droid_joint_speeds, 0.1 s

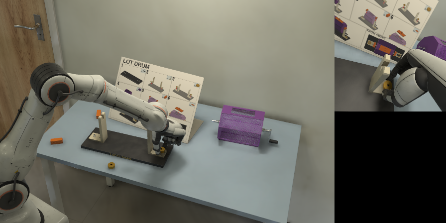R joints 22 27 104 39 28 -62, 676 -152 47, -4 14 -99, 100 -5 -5, 15, tips 20 40 176, 22 89 178, 10 64 89, -14 61 79, -31 59 72. Torso joints 414. Base. Camera -356 -853 1116, 68 45 -58, 56 -83 1

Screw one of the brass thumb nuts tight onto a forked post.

[0.15, 0.33, -0.48, -0.20, 1.00, -1.36, 0.84, 0.003, -0.017, 0.009, 0.000, 0.023, 0.007, 0.001, 0.008, 0.025, 0.000, -0.010, 0.010, 0.000, -0.010, 0.010, 0.000, 0.000, 0.000, 0.00]
